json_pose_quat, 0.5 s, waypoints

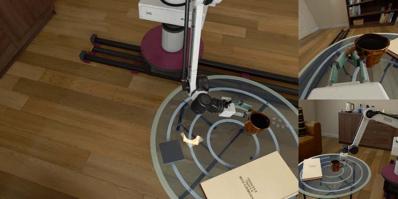R 570 496 98, -29 92 -28, 95 30 0, 16. Base. Camera 1132 196 954, -49 -17 -86, -29 96 -3
{"arm": {"position": [0.570, 0.496, 0.098], "rotation": [0.485, -0.474, -0.644, -0.353], "gripper": 0.016}, "base": [0.000, 0.000, 0.000]}

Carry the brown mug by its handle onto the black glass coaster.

{"arm": {"position": [0.676, 0.331, 0.100], "rotation": [0.433, -0.550, -0.579, -0.419], "gripper": 0.000}}
